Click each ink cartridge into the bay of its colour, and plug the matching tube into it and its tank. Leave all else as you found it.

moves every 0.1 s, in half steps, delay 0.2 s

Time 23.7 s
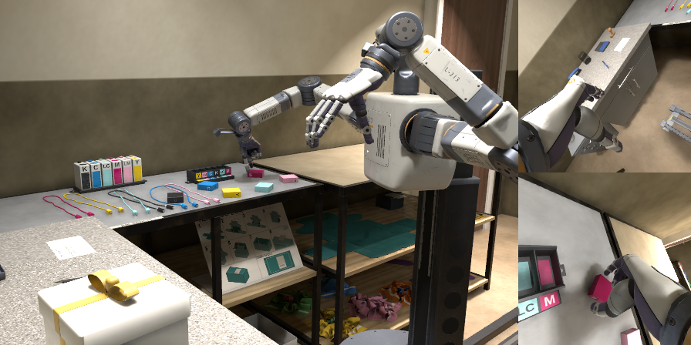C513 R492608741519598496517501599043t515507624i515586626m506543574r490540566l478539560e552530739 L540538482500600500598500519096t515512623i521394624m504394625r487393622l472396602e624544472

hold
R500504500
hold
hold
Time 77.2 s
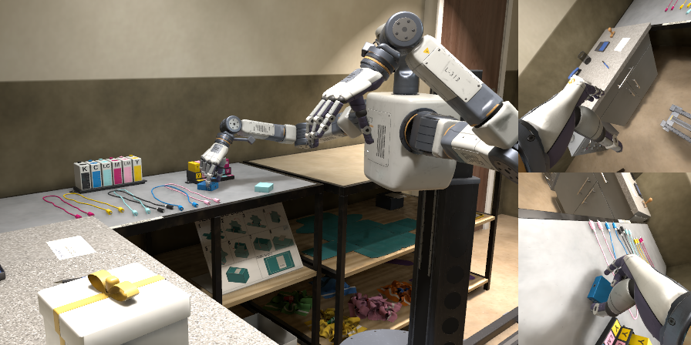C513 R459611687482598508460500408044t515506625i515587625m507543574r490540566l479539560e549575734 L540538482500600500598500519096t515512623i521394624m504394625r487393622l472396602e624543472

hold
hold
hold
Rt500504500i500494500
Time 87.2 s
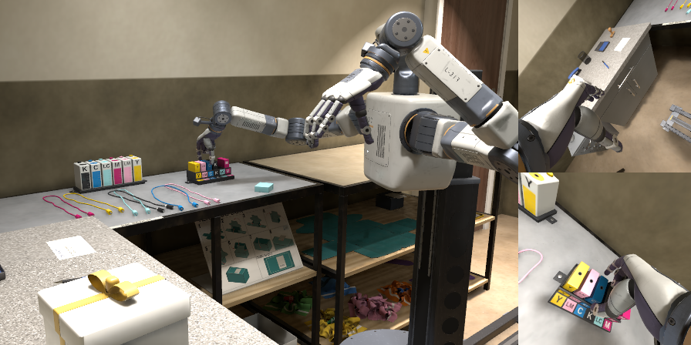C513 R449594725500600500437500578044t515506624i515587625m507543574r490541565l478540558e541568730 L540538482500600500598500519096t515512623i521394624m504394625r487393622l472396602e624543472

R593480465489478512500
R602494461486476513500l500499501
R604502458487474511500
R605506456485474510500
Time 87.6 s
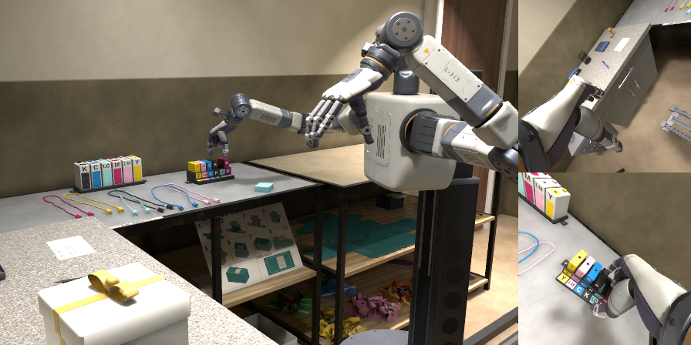C513 R466589718492599493426499567044t515506624i515587625m507543574r490540566l479540559e560561744 L540538482500600500598500519096t515512623i521394624m504394625r487393622l472396602e624544472

R605512456483476509500e618348523
R605516456484476507500e607364501
R604522458483476506500e602382487
R601526460483476506500e591408478
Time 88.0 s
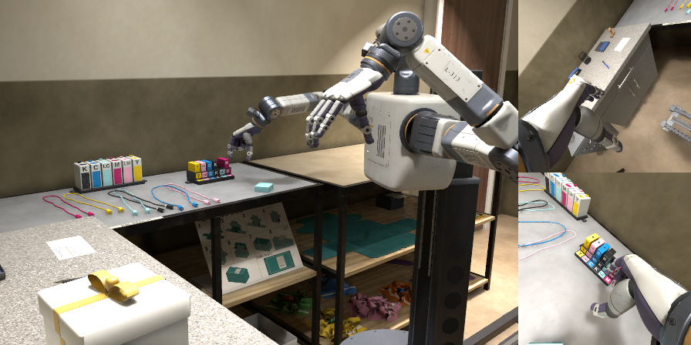C513 R488591708487597482415498552044t515506624i515587625m507543574r490540566l478539559e585532750 L540538482500600500598500519096t515512623i521394624m504394625r487393622l472396602e624543472

R591532462483476506500e578440480
R578536464483478506500
R551540471486482504500
R522536478490486501500
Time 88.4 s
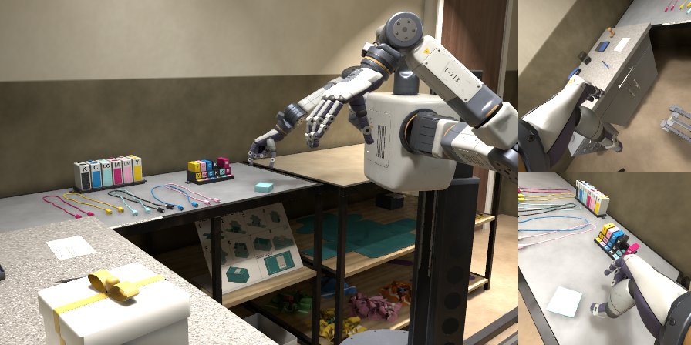C513 R507597700487594468407499537044t515506624i515587625m507543574r490540566l478539559e601518746 L540538482500600500598500519096t515512623i521394624m504394625r487393622l472396602e624544472

R504526489
hold
R500502500500500500500
hold
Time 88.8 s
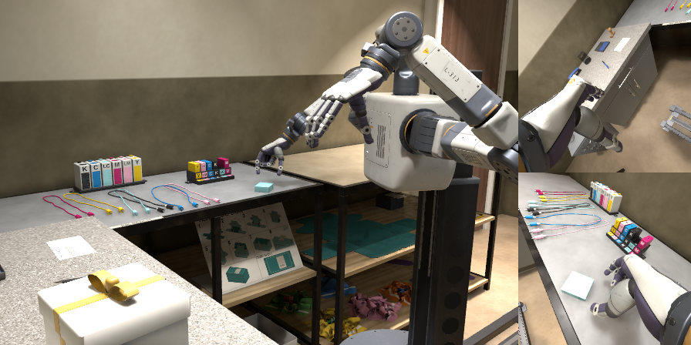C513 R510602696488592463405500531044t515506624i515587625m507543574r490540566l478539559e601520747 L540538482500600500598500519096t515512623i521394624m504394625r487393622l472396602e624544472

hold
R498504495
R495512488
R492520477
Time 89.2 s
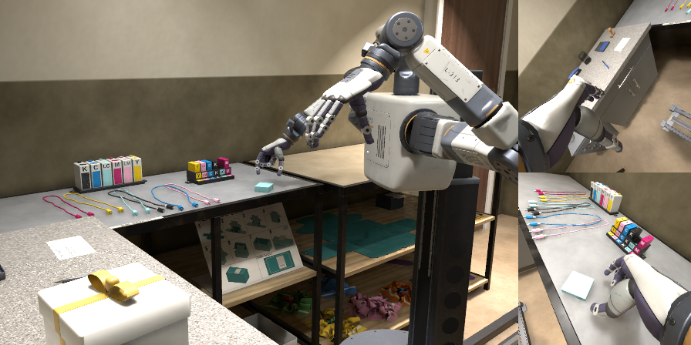C513 R510602696488592463405500531044t515506624i515587625m507543574r490540566l478539559e601521747 L540538482500600500598500519096t515512623i521394624m504394625r487393622l472396602e624544472

R491528472
R490532473
R491534479
R494528485500502500500
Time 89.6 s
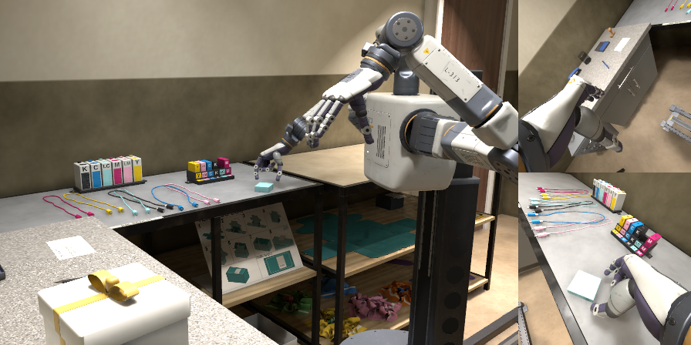C513 R508608691488592463405500531044t515506624i515587625m507543574r490540566l478539559e595528749 L540538482500600500598500519096t515512623i521394624m504394625r487393622l472396602e624544472

R499520490
R500510496
hold
hold
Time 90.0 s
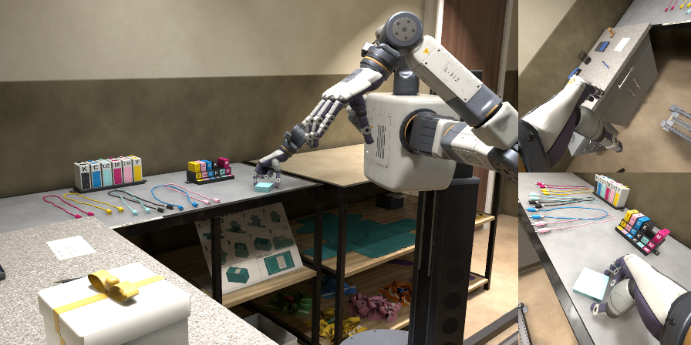C513 R507613689488592463405500532044t515506624i515587625m507543574r490540566l478539559e591533750 L540538482500600500598500519096t515512623i521394624m504394625r487393622l472396602e624544472

Rt500505500i500495500
Rt500506500i500494500
Ri500494500
Rt500505500i500494500
Ri500495500
Rt500504500i500495500
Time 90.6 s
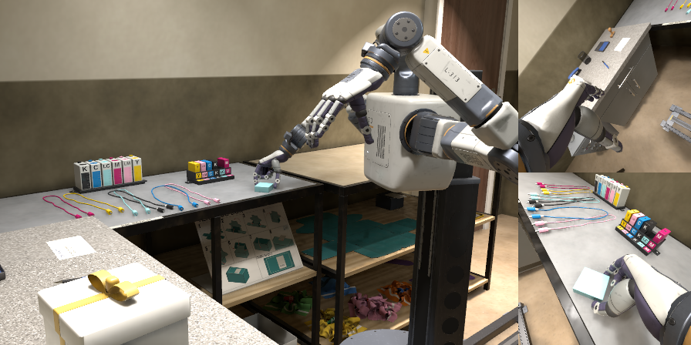C513 R507613689488592463405500532036t515511624i515581625m507543574r490540566l478539559e591533750 L540538482500600500598500519096t515512623i521394624m504394625r487393622l472396602e624544472

Rt500501500i500499500
R499492497m500500499r500501499l501500499
R498482495r500501498
R495472488t500502500i500498500m500500498
R495468481
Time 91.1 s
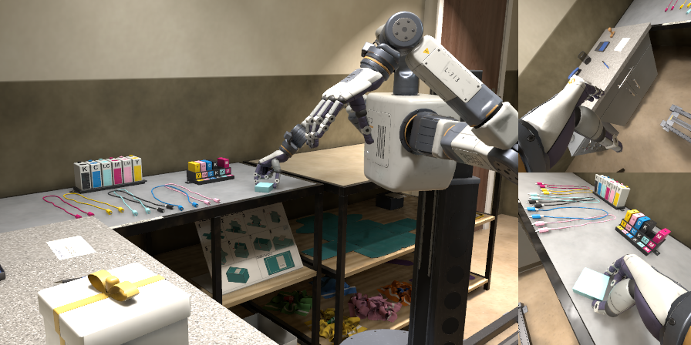C513 R507611688488592463405500532034t515512624i515579625m507544573r490540565l479539559e591532750 L540538482500600500598500519096t515512623i521394624m504394625r487393622l472396602e624544472

R491466474
R489468471l500501499
R490472473
R493474480
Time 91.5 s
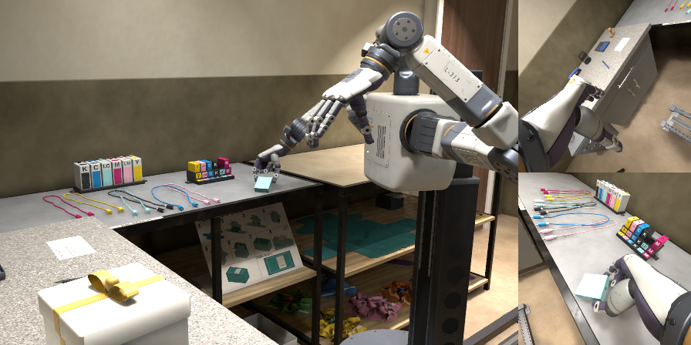C513 R506605684488592464405500532034t515512624i515579625m507544572r490541564l479539558e590533750 L540538482500600500598500519096t515512623i521394624m504394625r487393622l472396602e624544472

R495478488
R498484495
R500492500
hold
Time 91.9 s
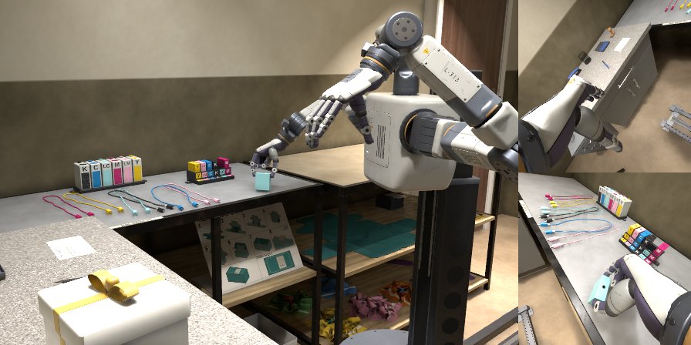C513 R505600680488592463405500532034t515512624i515579625m507544572r490541564l479540557e588535751 L540538482500600500598500519096t515512623i521394624m504394625r487393622l472396602e624544472

hold
R496478502500502500500
R490456510502506501500t501506500i501494500r500500499
R472446533504514500500t500511499i501490499m500500497r500500497l500500498
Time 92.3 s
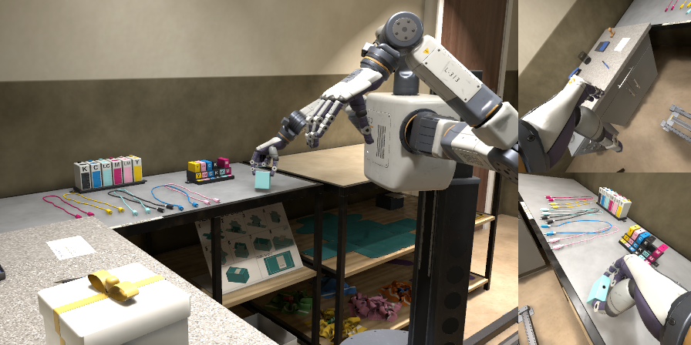C513 R505599680488592463405500532034t515512624i515579625m507544572r490541564l479540557e589534750 L540538482500600500598500519096t515512623i521394624m504394625r487393622l472396602e624544472

R452448556506520497500t500513499i501488499
R439456571506522497500i501488498m500500497r500500497l501500498
R433464577506522497500t501513499m500500497r500500497l501501498
R431468581506524497500m500500497l501501498
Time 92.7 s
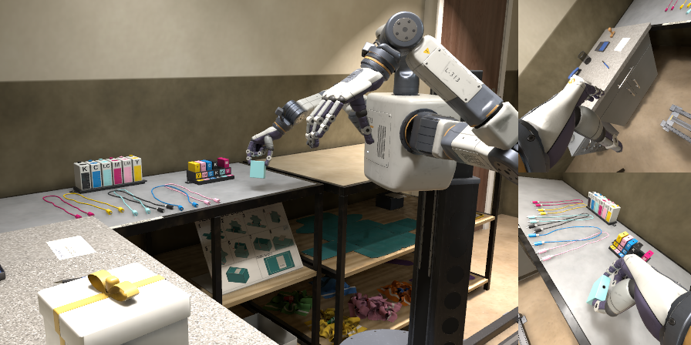C513 R497587689485594468409500542032t515514624i515578625m507544569r490541561l479540556e587535751 L540538482500600500598500519096t515512623i521394624m504394625r487393622l472396602e624544472

R430472580507524495500m500500497r500501497l500500498
R430478580507524495500m500500497l500500498
R429480581509524496500
R429484581509524496500m500501498r500501498l500501498
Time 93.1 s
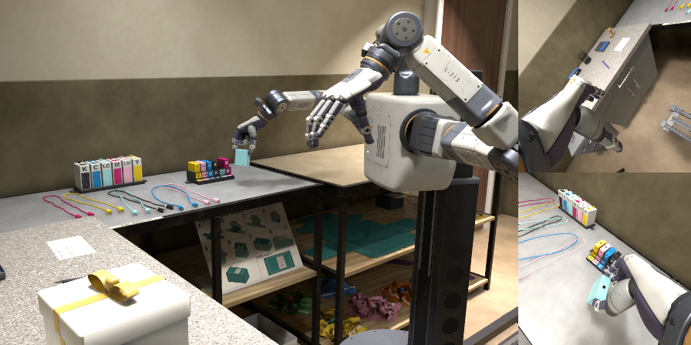C513 R482581706483595475418500557032t515514624i515578625m507544566r490541558l479540553e579542750 L540538482500600500598500519096t515512623i521394624m504394625r487393622l472396602e624544472

R429488581507526495500
R433494577506526497500e436544480
R442500566506522497500e441530478
R458510545506520497500
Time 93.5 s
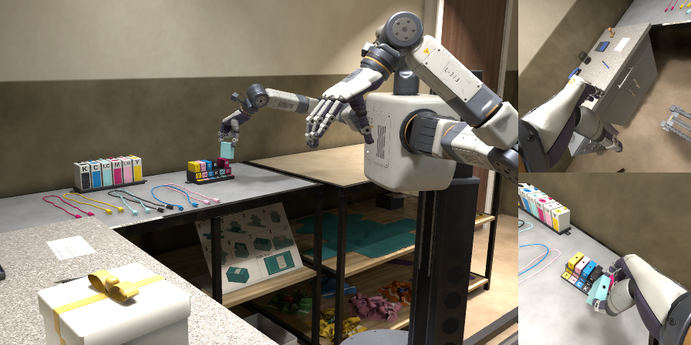C513 R467578724483597483430501571032t515514624i515578625m507545563r490542556l478541551e565552747 L540538482500600500598500519096t515512623i521394624m504394625r487393622l472396602e624544472

R476518526506516497500
R490514510505510498500
hold
hold
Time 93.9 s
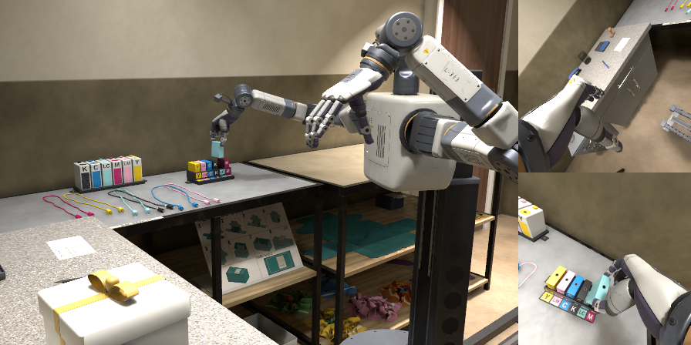C513 R459580733484598488440500580032t515514624i515578625m507545563r490542556l478541551e558556744 L540538482500600500598500519096t515512623i521394624m504394625r487393622l472396602e624544472

hold
R500508500502500497500
R498520499503500495500
R498530499503500495500
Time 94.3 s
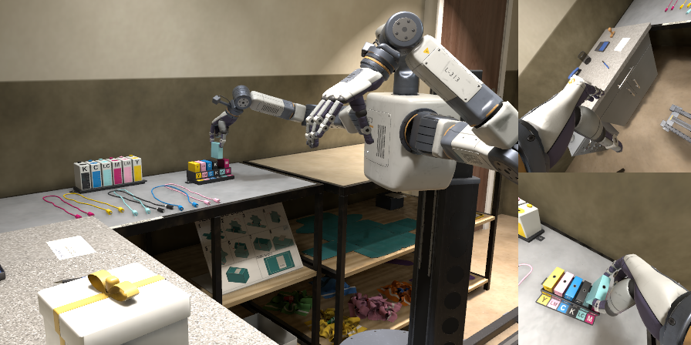C513 R459581733484598490441499580032t515514624i515578625m507545563r490542556l478541551e558556743 L540538482500600500598500519096t515512623i521394624m504394625r487393622l472396602e624544472

R498538499503500495500
R500538500
R500536500501500498500
R502530501
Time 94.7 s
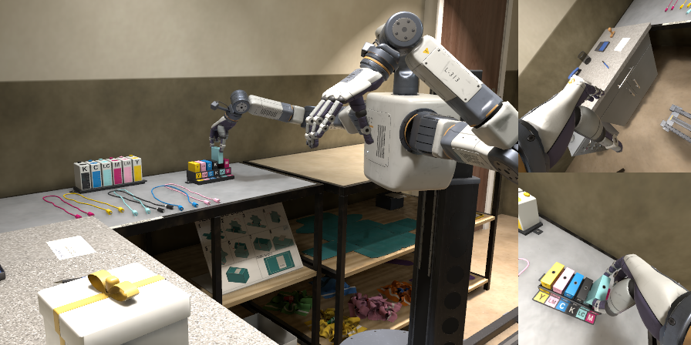C513 R458588733488599492440500580032t515514624i515578625m507545563r490542556l478541551e557558743 L540538482500600500598500519096t515512623i521394624m504394625r487393622l472396602e624544472

R500522500
hold
hold
hold
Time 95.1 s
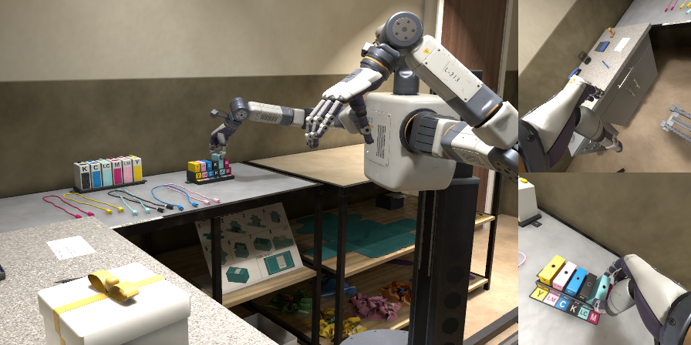C513 R459593733489599492440500580032t515514624i515578625m507545563r490542556l478541551e558559743 L540538482500600500598500519096t515512623i521394624m504394625r487393622l472396602e624544472

Rt502517498i502484498r499501500
R500504500t503530493i503471493m500500501r499500501l500500501
R500510500t505544486i506458485
R499518502t504544485i506458484
R499526502t504545485i507457484m500500499r500501499
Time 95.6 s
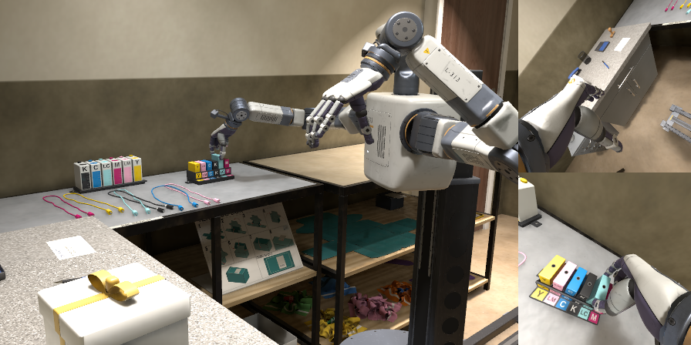C513 R459593733488599492440500580031t516515624i514577625m507545564r490542557l478541552e558559743 L540538482500600500598500519096t515512623i521394624m504394625r487393622l472396602e624544472

R499532502l500500499
R498534503
R501536503
R500542504
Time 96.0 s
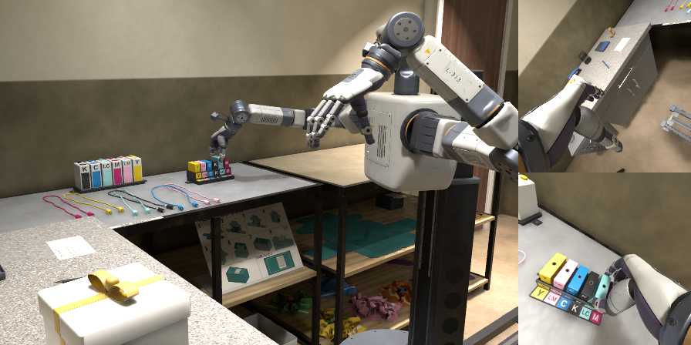C513 R459596733488599492440499580031t516516624i515577625m507545563r490543556l478541551e558559743 L541538481500600500598500519096t515512623i521394624m504394625r487393622l472396602e624544472

R498542503
R496534502
hold
hold
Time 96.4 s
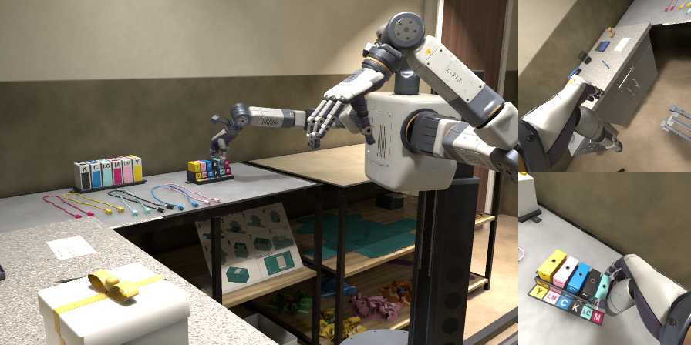C513 R459598733487599492440499580031t516515624i515577625m507545563r490543556l478541551e559559743 L541538481500600500598500519096t515512623i521394624m504394625r487393622l472396602e624544472

hold
R496516502
R496506502
R496500502
R498494503
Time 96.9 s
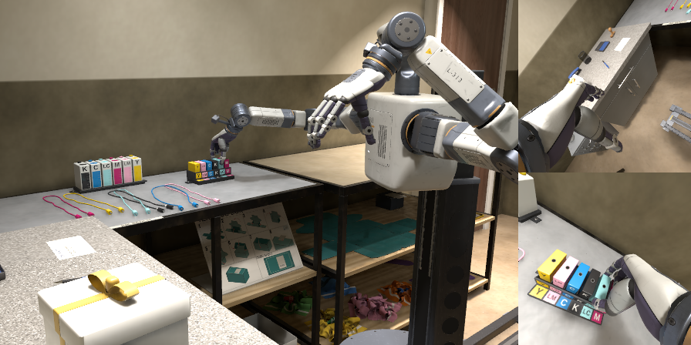C513 R459598733488599492440499580031t516515624i515577625m507545563r490543556l478541551e558560743 L540538481500600500598500519096t515512623i521394624m504394625r487393622l472396602e624544472

hold
hold
hold
Rt502540488i505461487
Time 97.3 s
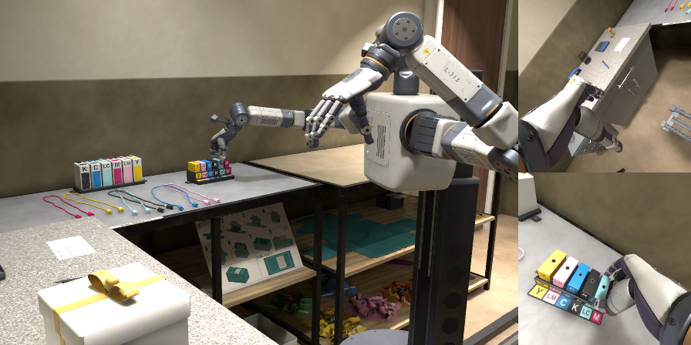C513 R459598733489599492440500580031t516515625i516577625m507545563r490543556l478541551e558560743 L540538482500600500598500519096t515512623i521394624m504394625r487393622l472396602e624544472

Rt501529494i503475496m500500501
Rt500507502i500502503m500499505r500499502l501500501
R497496501t498483501i498523500m500500506r500498506l501499503
Rt499475498i499525498m500500506r500498508l501498506
Ri500521497m499500506l501498507
Rt500486497i500511497m499500505r500499505
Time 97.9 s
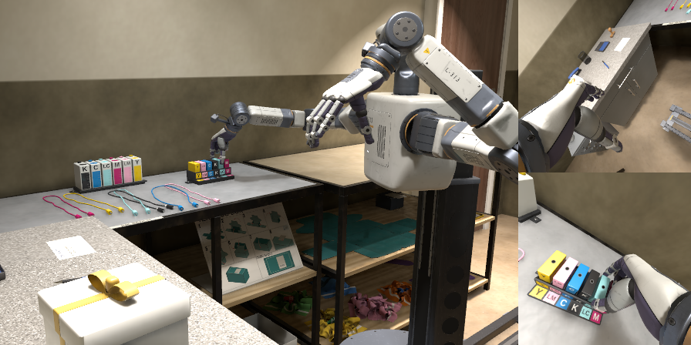C513 R459597733489599492441500580052t515502626i515595627m507544569r490541561l478540554e558559743 L540538482500600500598500519096t515512623i521394624m504394625r487393622l472396602e624544472

Rr500500502
Rm500500502r500500502l500500501
Rl500500501
hold
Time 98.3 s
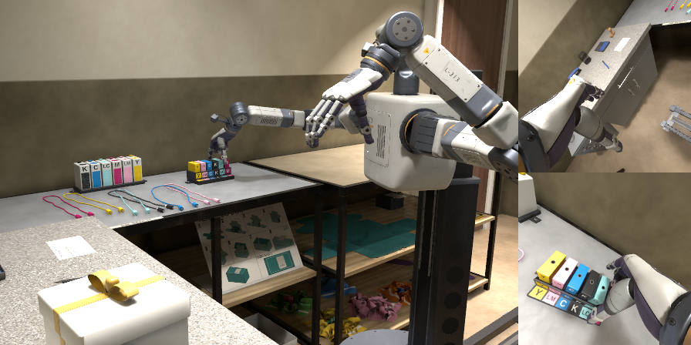C513 R459597733489599492440500580072t515488623i515605624m506544574r490541566l479539559e558559743 L540538482500600500598500519096t515512623i521394624m504394625r487393622l472396602e624544472

hold
R500488500
R500468500
R502442501
R502420501
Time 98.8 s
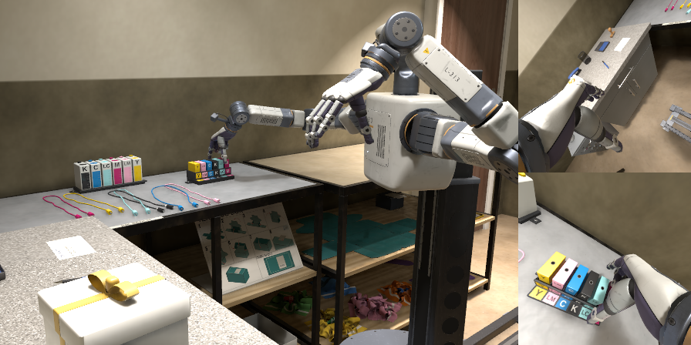C513 R459594733489599492441500580072t515488623i515605624m506544574r490541566l479539560e558559743 L540538482500600500598500519096t515512623i521394624m504394625r487393622l472396602e624544472

R502410501
R500412500
R501430498e482488492
R500450500e485486494
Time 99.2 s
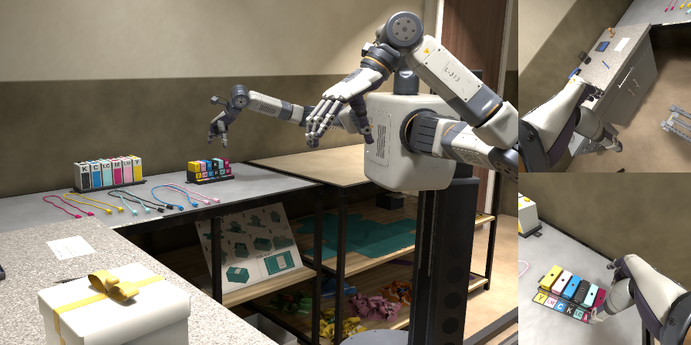C513 R459576733489599492441500580072t515488623i515605624m506544574r490541566l479539560e554557741 L540538482500600500598500519096t515512623i521394624m504394625r487393622l472396602e624544472

R500468500
hold
hold
hold
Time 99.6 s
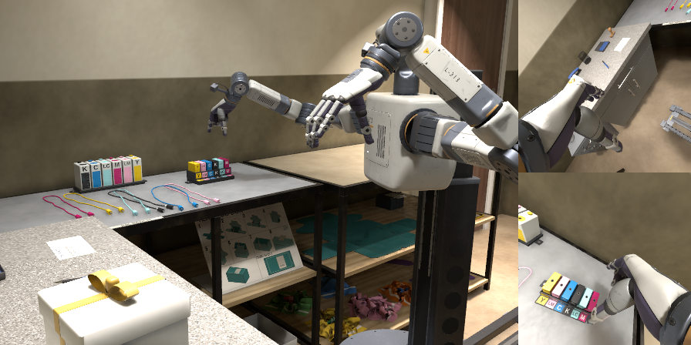C513 R459568733489599492440500580072t515488623i515605624m506544574r490541566l479539560e552555741 L540538482500600500598500519096t515512623i521394624m504394625r487393622l472396602e624544472

hold
hold
B505502498
B513506493
B522512488
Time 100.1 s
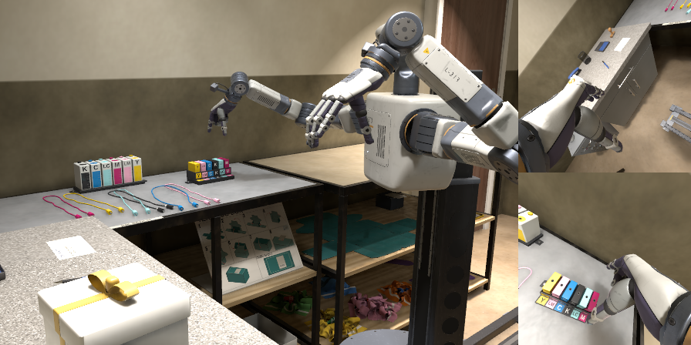C513 R459568733489599492441500580072t515488623i515605624m506544574r490541566l479539560e552555740 L540538482500600500598500519096t515512623i521394624m504394625r487393622l472396602e623544471

B530516484
B538520480
B545524477
B551528474
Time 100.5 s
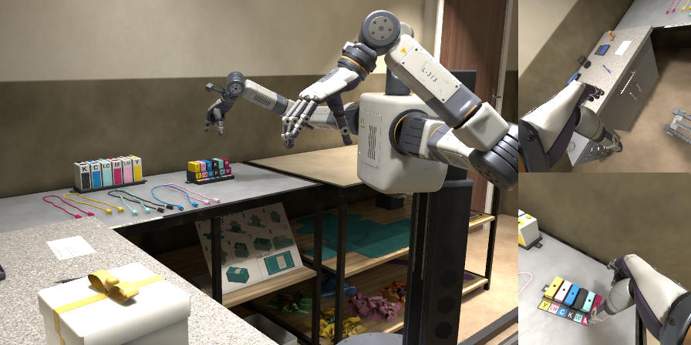C513 R454568732488599492444500583072t515488623i515605624m506544574r490541566l479539560e547555735 L523538477500600500599500514096t515512623i521394624m504394625r487393622l472396602e606544463

B554532471
B556535469
B556537469
B555538469
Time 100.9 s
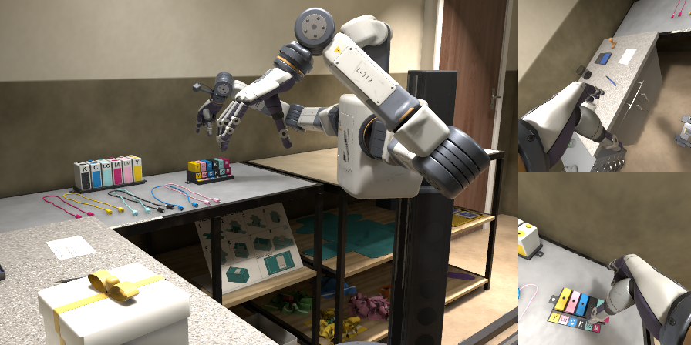C513 R445569729488599493451500587072t515488623i515605624m506544574r490541566l479539560e539555727 L495538470500600500600500507096t515512623i521394624m504394625r487393622l472396602e581544451

B554538469
B551538470
B546537473
B541534475
